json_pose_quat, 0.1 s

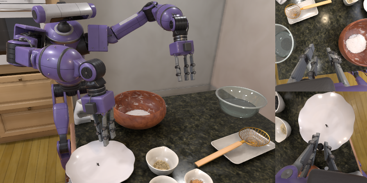R 754 77 999, 20 8 -98, -62 -76 -19, 22. L 578 502 1113, 41 0 -91, 0 -100 0, 40. Camera 1385 -34 1493, -84 31 -44, 34 94 2
{"right": {"position": [0.754, 0.077, 0.999], "rotation": [0.071, -0.934, 0.340, -0.079], "gripper": 0.022}, "left": {"position": [0.578, 0.502, 1.113], "rotation": [0.001, -0.978, 0.002, -0.208], "gripper": 0.040}}

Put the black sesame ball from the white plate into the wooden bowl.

{"right": {"position": [0.748, 0.084, 1.017], "gripper": 0.021}, "left": {"position": [0.578, 0.502, 1.114]}}
